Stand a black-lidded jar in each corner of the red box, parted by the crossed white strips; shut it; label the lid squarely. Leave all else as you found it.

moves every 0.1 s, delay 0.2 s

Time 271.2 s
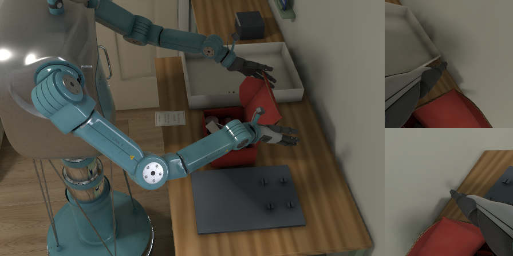C548 R567763501530514595572561468030t556604575i527644596m504653602e472746428 L560763548556513418440439449029t555396574i527356597m504346602e449746595

R477479486 L475479507
R483485490 L482484505
R491492494 L490491503
R497496498 L496496501
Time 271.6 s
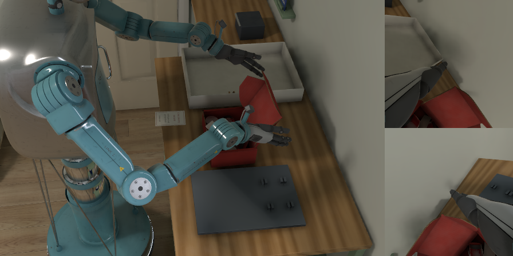C548 R559755495530514594572561468030t556604575i527643597m504653602e466747419 L551755551556514418440439449029t555396574i527356597m504346602e441747602

hold
hold
hold
R497500499498498498500 L497500500503502499500
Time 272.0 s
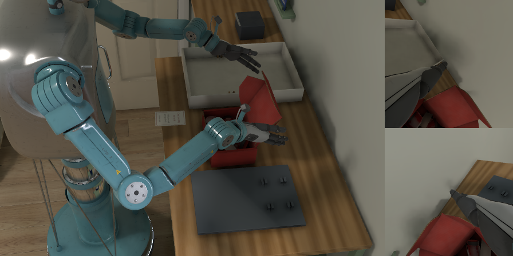C548 R558754494529513595572561469030t556604575i527643597m504653602e465747418 L549754551556513418440439449029t555396574i527356597m504346602e440747603

R492500498495496495500 L492500500506503498500
R485499497490493492500 L485498500511506495500
R479497495486491489500 L478498499516510492500
R473496494482488485500e491488473 L473496499522513490500
